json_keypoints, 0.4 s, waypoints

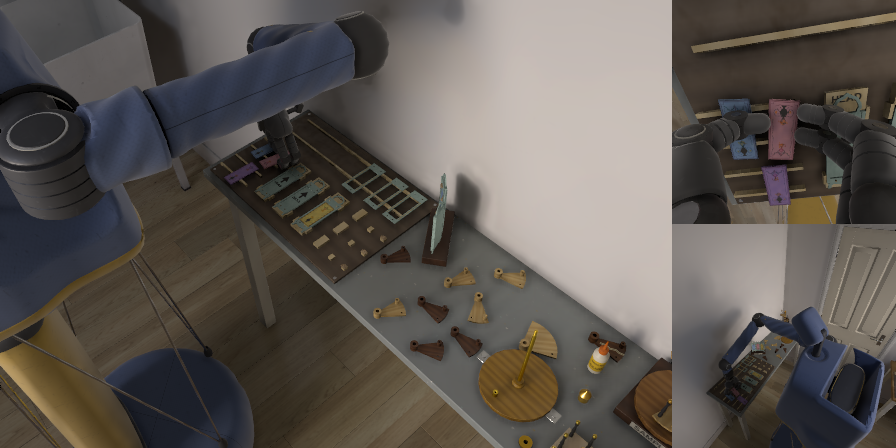R 632 150 819, 1 -1 -100, -9 -100 1, 28, tips 0 -27 158, 15 24 160, -15 24 160. Base. Camera 58 -1063 2033, 34 56 -75, 82 -57 -5
{"arm": {"points": [630.8, 150.6, 938.8, 634.2, 173.9, 818.7, 629.6, 125.8, 819.0], "thumb": [0.0, -27.1, 158.4], "index": [15.2, 23.7, 160.1], "middle": [-15.2, 23.8, 159.9]}, "base": [0.0, 0.0, 0.000]}

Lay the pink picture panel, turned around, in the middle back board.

{"arm": {"points": [626.6, 135.4, 953.8, 633.0, 150.3, 833.8, 622.0, 119.0, 833.9], "thumb": [0.0, -24.0, 157.3], "index": [15.2, 21.5, 159.8], "middle": [-15.2, 21.0, 159.4]}, "base": [0.0, 0.0, 0.001]}
